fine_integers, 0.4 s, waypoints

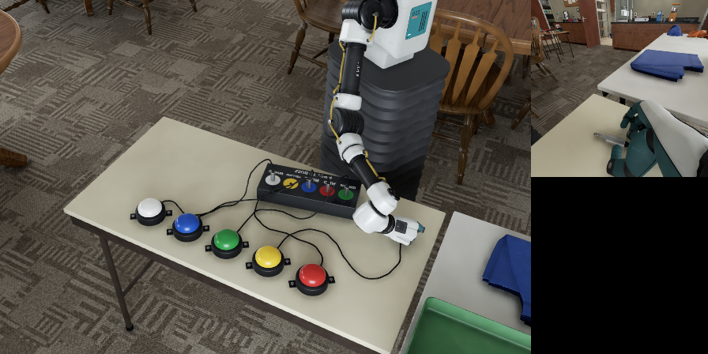R 434 -293 20, -38 45 -81, 76 65 0, 18, tips 17 24 106, 17 70 108, 7 43 74, -10 40 66, -21 39 60. Base. Camera 1182 -1265 1315, -62 39 -68, 53 85 0
43426,-29252,2035,-10578,-23175,-3465,1782,1675,2372,10626,1729,6991,10772,653,4317,7438,-985,3990,6577,-2134,3905,5972,0,0,0

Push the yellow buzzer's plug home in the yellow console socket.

43268,-29372,-46,-10582,-23226,-3463,1722,1675,2472,10626,1731,6996,10769,654,4382,7368,-1015,4076,6592,-2109,3866,5981,5,2,1
